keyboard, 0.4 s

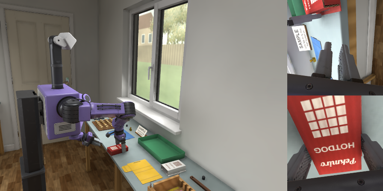R -145 704 1295, 10 99 6, -57 1 82, 86. L -311 683 1315, 78 51 37, -55 83 3, 16. Base. Camera 1486, 1 22 98, 100 -4 0

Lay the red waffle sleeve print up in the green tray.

R> a29 r4 s20 i8 q1 l12 L> a8 r5 w79 i4 e10 j11
